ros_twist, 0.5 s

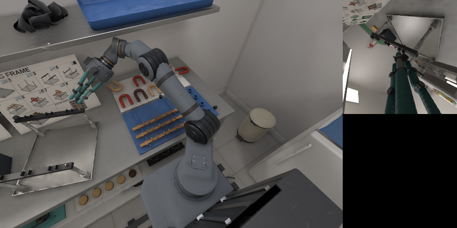R 590 289 204, -18 86 -47, 9 -46 -88, 25. Base. Camera 4 132 668, 51 -30 -81, -50 -87 0

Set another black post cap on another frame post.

twist: {linear: {x: -0.044, y: 0.020, z: -0.006}, angular: {x: 0.00, y: 0.00, z: 0.00}}
gripper: {position: 0.015}
cmd_vel: {linear: {x: 0.000, y: 0.000}, angular: {z: 0.000}}
